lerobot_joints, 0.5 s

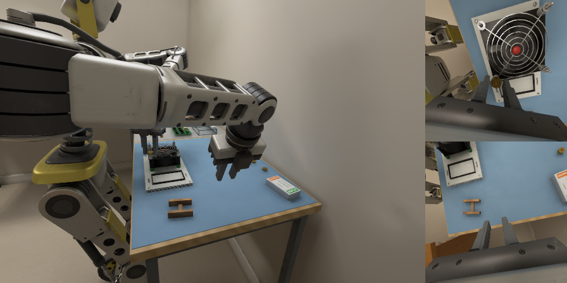R joints 93 84 -101 106 -68 75 -74, 370 -342 153, -1 41 -91, 100 2 -1, 26. L joints 101 -3 -113 127 -95 64 -167, 198 -26 96, 0 0 -100, 90 -43 0, 28. Torso joints 430. Base. Camera 190 -723 399, 32 88 -36, 94 -33 5
{"right_j1.pos": 93.3, "right_j2.pos": 84.0, "right_j3.pos": -100.9, "right_j4.pos": 106.0, "right_j5.pos": -68.3, "right_j6.pos": 75.2, "right_j7.pos": -73.7, "right_grip.pos": 23, "left_j1.pos": 101.0, "left_j2.pos": -2.7, "left_j3.pos": -113.3, "left_j4.pos": 126.5, "left_j5.pos": -95.2, "left_j6.pos": 64.3, "left_j7.pos": -167.3, "left_grip.pos": 26, "t1.pos": 429.8, "forward.pos": 0.0, "left.pos": 0.0, "turn_left.pos": 0.0}

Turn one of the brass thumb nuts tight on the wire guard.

{"right_j1.pos": 93.1, "right_j2.pos": 83.9, "right_j3.pos": -101.0, "right_j4.pos": 105.9, "right_j5.pos": -68.4, "right_j6.pos": 74.8, "right_j7.pos": -73.8, "right_grip.pos": 23, "left_j1.pos": 100.2, "left_j2.pos": -2.6, "left_j3.pos": -113.3, "left_j4.pos": 126.4, "left_j5.pos": -95.9, "left_j6.pos": 64.8, "left_j7.pos": -146.0, "left_grip.pos": 26, "t1.pos": 432.1, "forward.pos": 0.0, "left.pos": 0.0, "turn_left.pos": 0.0}
